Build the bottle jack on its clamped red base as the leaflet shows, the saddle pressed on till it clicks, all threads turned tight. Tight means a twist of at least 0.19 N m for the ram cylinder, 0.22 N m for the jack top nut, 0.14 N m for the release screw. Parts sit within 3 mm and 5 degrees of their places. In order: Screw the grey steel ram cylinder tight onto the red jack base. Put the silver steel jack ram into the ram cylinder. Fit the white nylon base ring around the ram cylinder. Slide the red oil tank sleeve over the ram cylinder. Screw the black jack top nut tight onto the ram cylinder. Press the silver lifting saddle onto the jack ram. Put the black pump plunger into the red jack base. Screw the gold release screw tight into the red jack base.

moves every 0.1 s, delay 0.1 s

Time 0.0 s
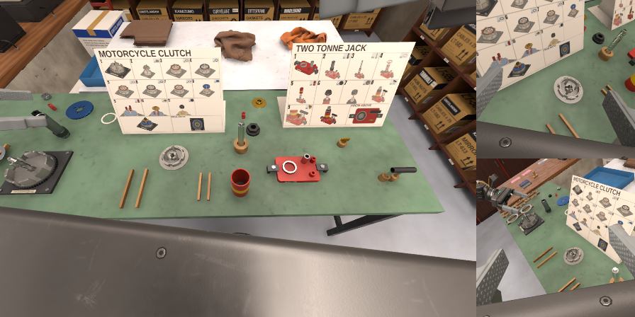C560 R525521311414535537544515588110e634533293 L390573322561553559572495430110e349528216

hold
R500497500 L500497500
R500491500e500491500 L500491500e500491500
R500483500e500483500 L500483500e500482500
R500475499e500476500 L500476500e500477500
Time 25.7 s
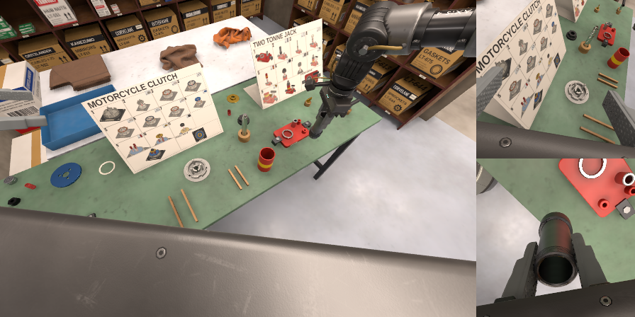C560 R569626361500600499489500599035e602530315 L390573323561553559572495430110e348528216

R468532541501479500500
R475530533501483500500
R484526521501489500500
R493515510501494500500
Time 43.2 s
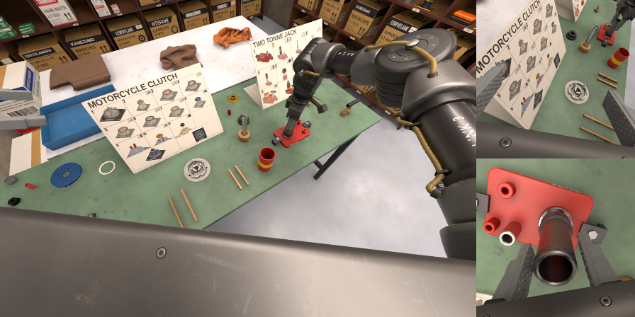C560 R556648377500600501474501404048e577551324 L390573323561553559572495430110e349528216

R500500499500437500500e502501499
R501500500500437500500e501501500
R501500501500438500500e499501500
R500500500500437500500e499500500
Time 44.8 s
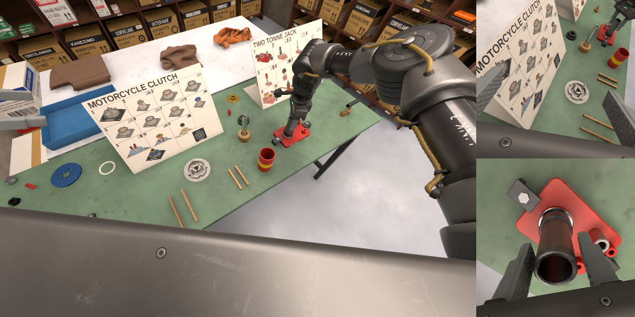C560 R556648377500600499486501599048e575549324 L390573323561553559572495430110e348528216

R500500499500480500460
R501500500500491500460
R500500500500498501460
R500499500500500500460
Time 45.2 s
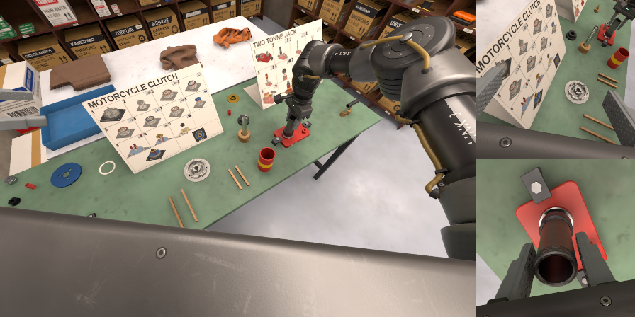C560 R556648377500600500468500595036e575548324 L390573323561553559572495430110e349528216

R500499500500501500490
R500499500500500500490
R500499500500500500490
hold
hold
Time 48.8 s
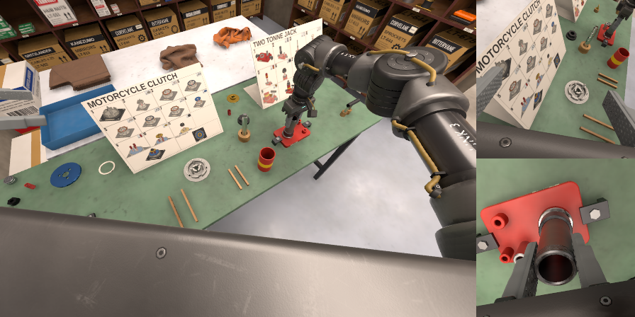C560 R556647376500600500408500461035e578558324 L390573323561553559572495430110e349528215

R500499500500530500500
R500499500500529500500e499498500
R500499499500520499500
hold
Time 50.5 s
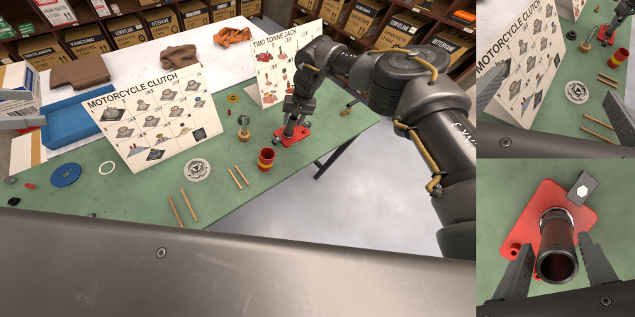C560 R556647376501600500401501517048e578557324 L390573323561553559572495430110e349528216

R500478500
R500463498499495501500e505469500
R498455492497487501500e503458499 Le500499500
R494458486494475500503e495458499
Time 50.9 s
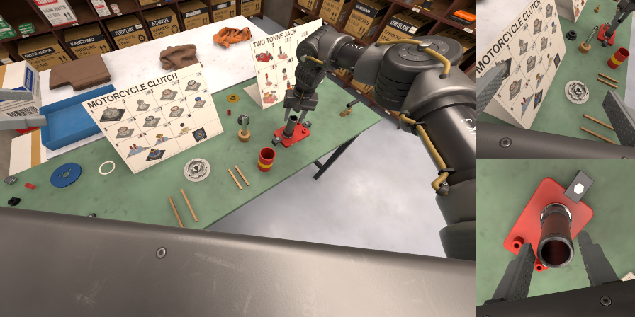C560 R556639376500600500401500512048e580548323 L390575323561553559572495430110e348528216

R492474478491462499500e487470499
R491483475490454498500e481475500
R493490473489451496500
R493490475490450494500
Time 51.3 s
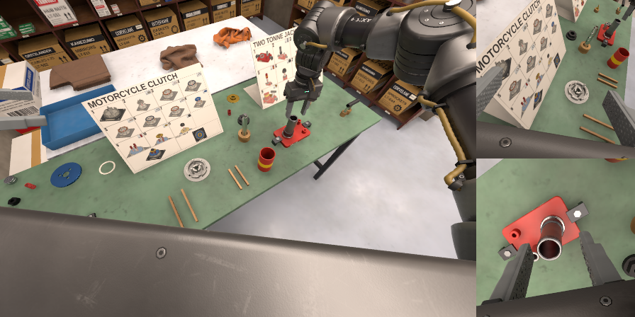C560 R553627367506599489409501459051e575535323 L390573323561553559572495430110e349528216

R493491478491450493500
R492492484493451491500
R491494490495451490500e468480495
R489495496497450490500e467480494
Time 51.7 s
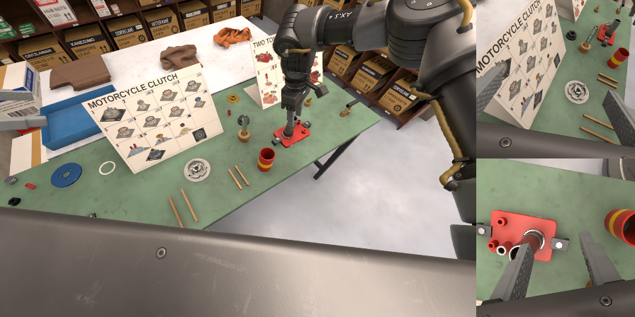C560 R550623360525596489458501409051e563528322 L390573323561553559572495430110e349528216

R488496502498451489500
R487498507500451489500e478490495
R485499511502451489500e488495497
R484499513504451490500e497496498
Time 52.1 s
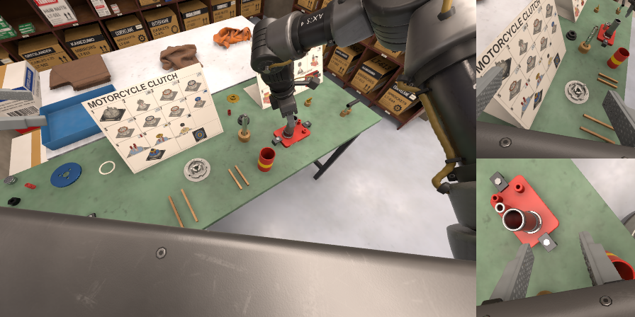C560 R545622361540591512527501404051e554523320 L390573323561553559572495430110e349528216

R483499514506450491500e506497500
R482498513508451493500e520502503
R479498512509450494500e528502503
R478499512510451495500e539506503
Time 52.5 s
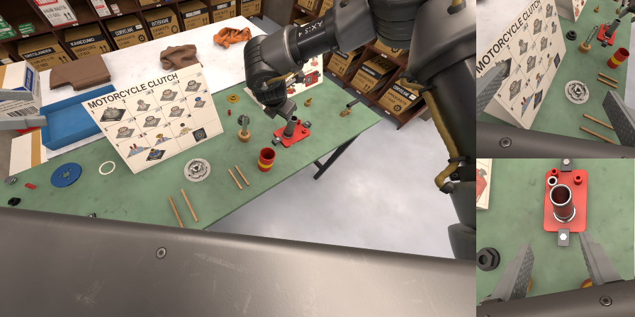C560 R537621366530583546583501444051e560523320 L390574323561553559572495430110e349528216

R477499512510450497500e548507502
R477499510510452499500e557507499
R478498508510455502500e562509495
R479499506509456503500e564515492
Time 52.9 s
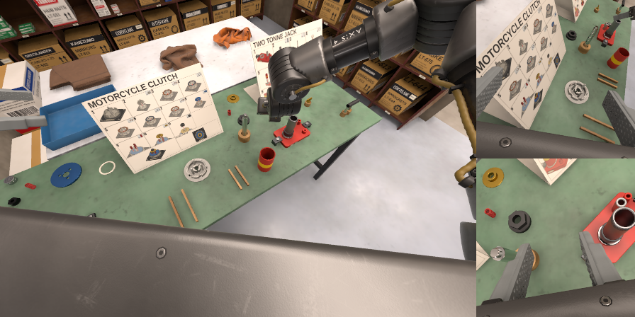C560 R527621370494575566600500510051e580526320 L390573323561553559572495430110e349528216

R479498505509456505500e563520489
R478498504509455506500e557531489
R476498503508453508500e554548488
R476500502507453509500e541557490
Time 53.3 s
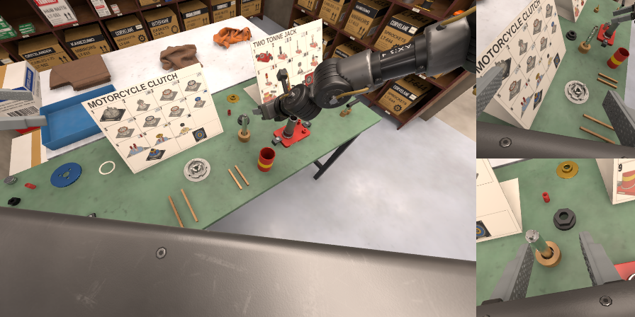C560 R518620372451566557576500565051e602537317 L390573323561553559572495430110e349528216

R480508502505461509500
R483515503503474507500
R488513501502486504500
hold
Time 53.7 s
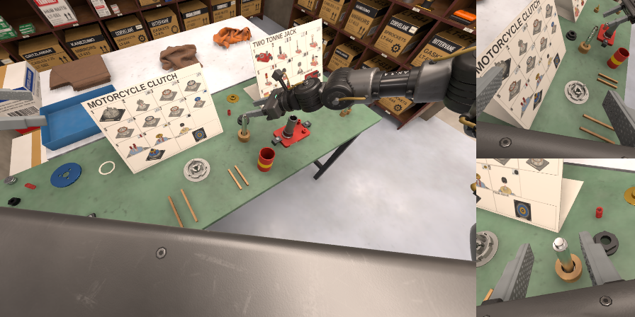C560 R510624373424557531537500593051e604552317 L390573323561553559572495430110e348528215

R500500500500499501500
hold
R501500500
R498504502
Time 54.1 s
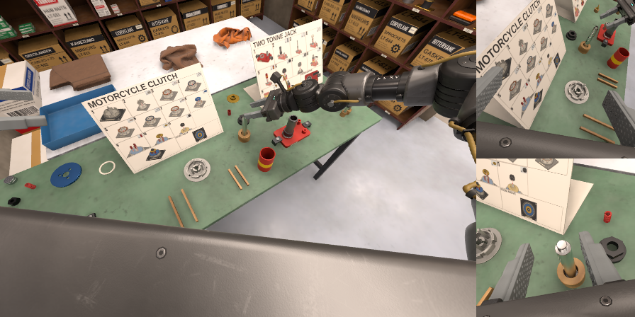C560 R509625373422556529535500594051e604552317 L390573323561553559572495430110e348528216

R494512505
R491521507
R490528507
R491528505
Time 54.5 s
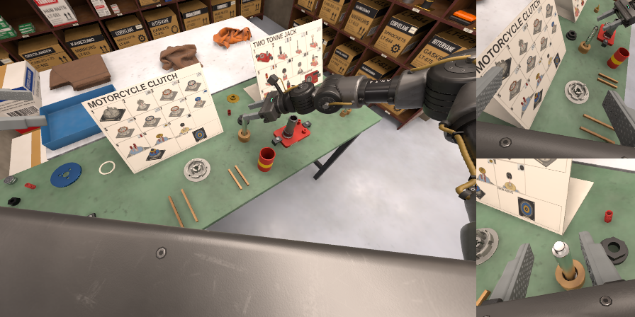C560 R507631375422556529535500594051e599559318 L390573323561553559572495430110e349528216

R493521503
R496512501
hold
hold
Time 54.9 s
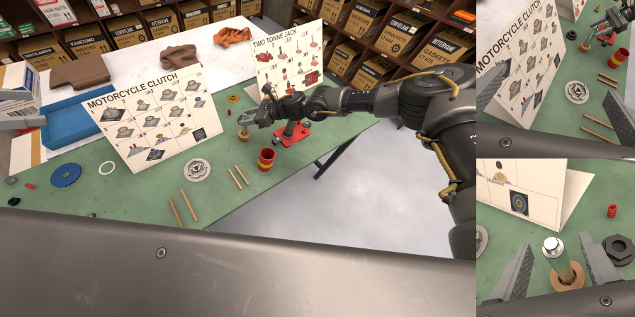C560 R504638376422556529535500594051e596564319 L390573323561553559572495430110e349528216

R500500500
hold
R500500500
hold
hold
R501500500
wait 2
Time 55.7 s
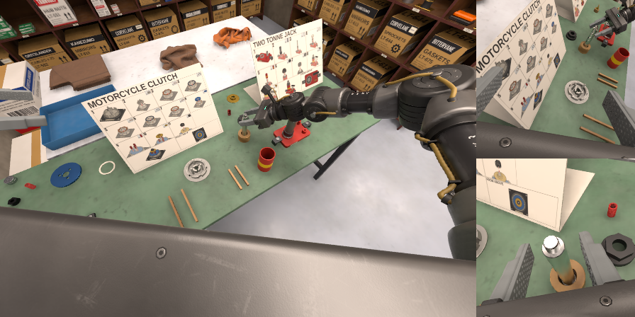C560 R505638376422556529535500594051e596564319 L390573323561553559572495430110e349528216

hold
R500500500500500500460
R500500500500500500460
R500500500500500500460
R500500500500500500460
hold
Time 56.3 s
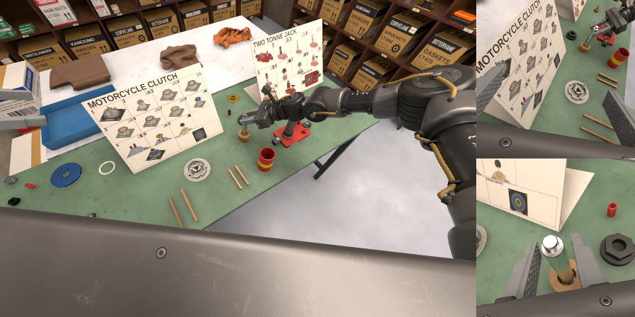C560 R504638376422556529535500594022e596564319 L390573323561553559572495430110e349528216

hold
R500494499
R500481499
R501466501
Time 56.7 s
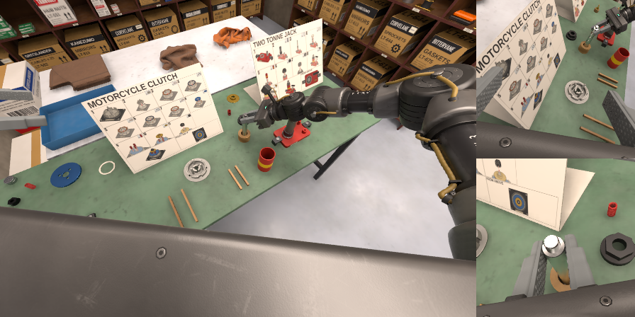C560 R504636376423556529535500594022e597562318 L390573322561553559572495430110e349528215

R504454501500502501500
R510449500500506501500e519462494
R520444501501512500500
R530445502501518500500
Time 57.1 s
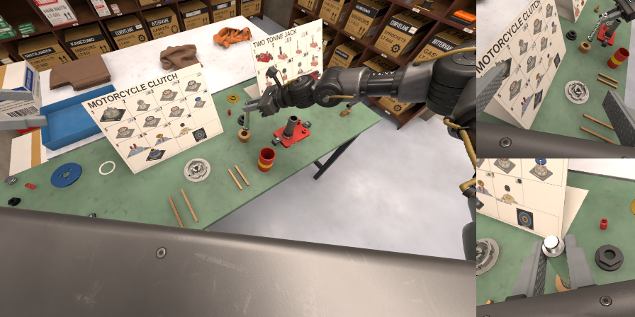C560 R509617376425556536543500590022e604548316 L390574323561553559572495430110e349528216

R540449502500523501500
R549459503500529501500e533469477
R559474503500534501500e528476478
R566488503500538500500e523483481
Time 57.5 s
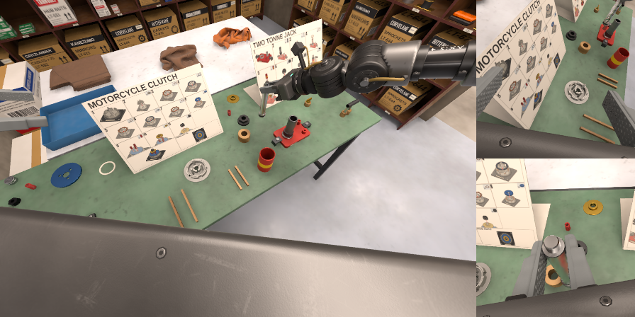C560 R528600378445556562575500567022e617534308 L390573323561553559571495430110e349528216

R569496502500540500500e514486487
R563502502500537500500e505490494
R548510501501528501500e499498500
R529513500500517500500
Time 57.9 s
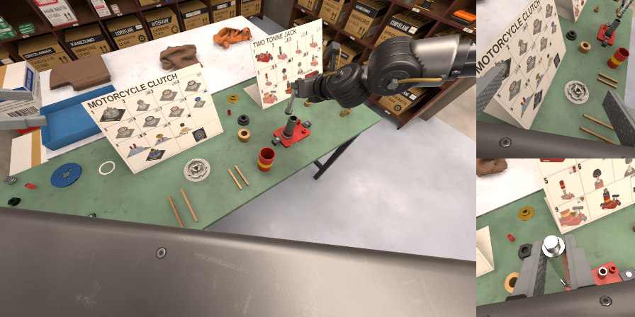C560 R552601379480556581597501524022e621530304 L390573323561553559572495430110e348528216

R513509500500508500500
hold
hold
hold
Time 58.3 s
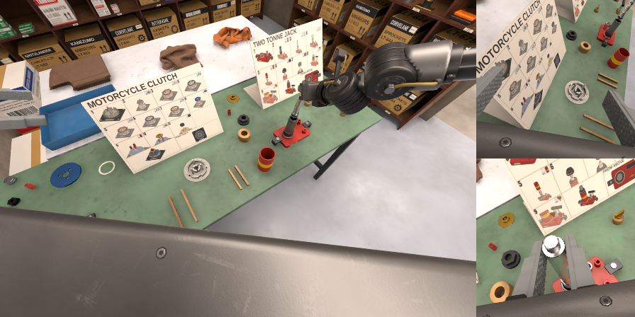C560 R556603379486556582599501517022e620531305 L390573323561553559572495430110e349528215

R500503499
R500507499
R500509499
R500507500
R500507499
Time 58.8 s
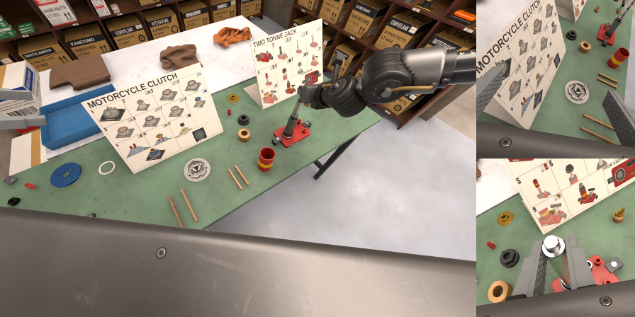C560 R556606379486556582599501517022e620534306 L390573322561553559572495430110e349528215

R500506499
R500504499
R500501500
hold
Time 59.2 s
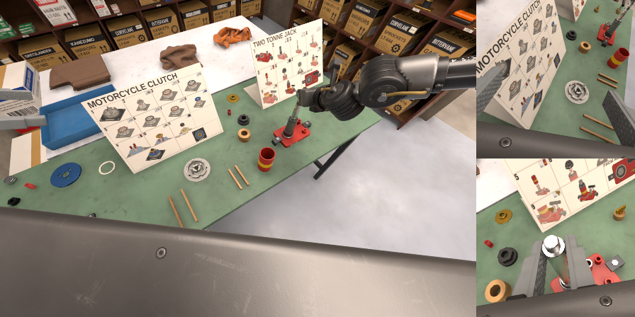C560 R556609379486556582599501517022e620535306 L390573323561553559572495430110e349528215

hold
hold
R500498499
hold
R500498499
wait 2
R500511499
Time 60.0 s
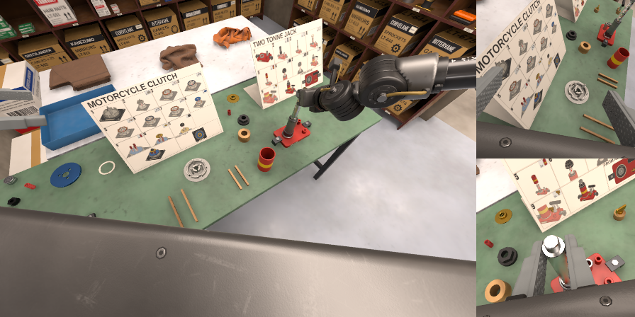C560 R556609379486556582599501517022e620535306 L390573323561553559572495430110e349528215

R500526499
R500539499500500500500
R500543499e503542501 Le500500501
R500541499
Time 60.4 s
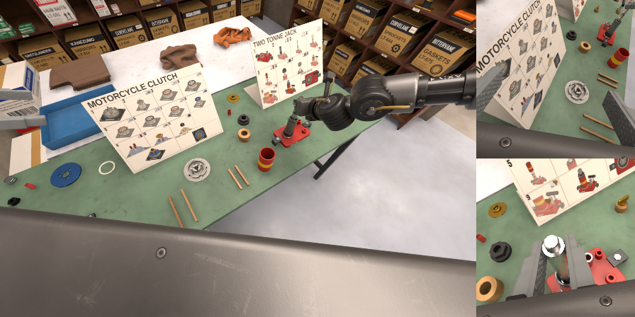C560 R555623379486556582599500517022e620548307 L390573322561553559572495430110e349528215

R500534498
R500523499
R499514499
R500506499
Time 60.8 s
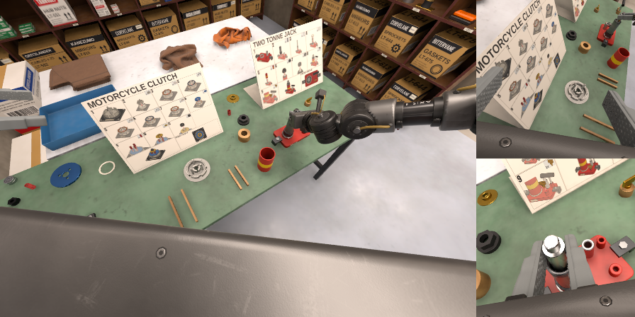C560 R555634379486556582599500517022e620557307 L390573323561553559572495430110e349528215

R500503499500500500523
hold
hold
hold
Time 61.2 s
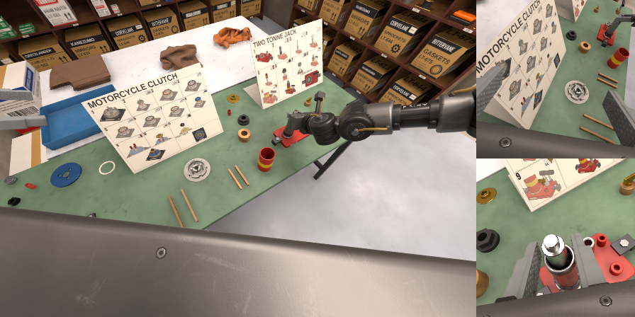C560 R556635379486556582599500517045e620558308 L390573323561553559572495430110e349528216

hold
hold
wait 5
R502491489e511501492 L490496511500493501478
R505481478e520496486 L478492524499485501500
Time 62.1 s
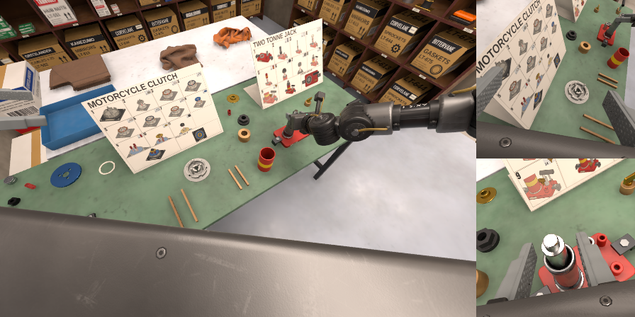C560 R556634378486556582599500517045e621558306 L389573323561553559572495431110e349528216

R512470471500501500500e524486482 L467488535499476502500
R518462471499503500500 L460487541498468503500
R527457477499505500500 L457490539498461503500
R534456486499506499500 L459497531497457503500
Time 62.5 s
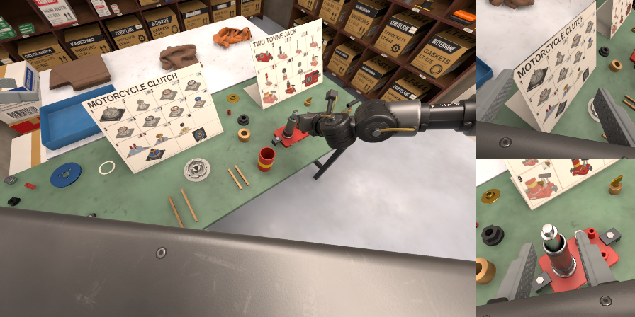C560 R561621367488556582599500514045e631549299 L375569338534556575592496462088e347526223

R540457491499508499500 L468514519497457503500
R541458493498508500500e513457479 L479531507498463502500
R542457493498509500500 L489547499499474502500
R540457493498509500500 L496555494499483501500
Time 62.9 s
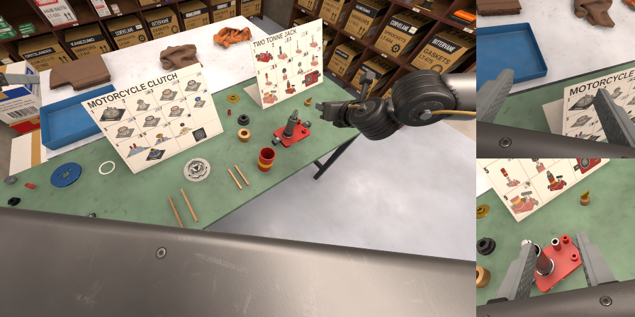C560 R577604363496557582600500505045e637533289 L364576344489560580599498515088e345527233

R534464494499507499500 L500560491499489500500
R525473496499505499500 L501559491499491500500
R515486498 L502558492499492501500
R506495500499502500500 L503559493499492501500
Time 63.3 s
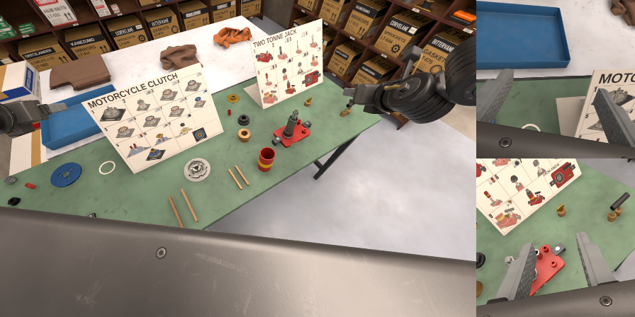C560 R589591361503558581600500496045e642526282 L364600341477560576595498530088e343535242

L503560492499493500500
L502559492499493500500
L502558491499492500500
L503558491500492500500
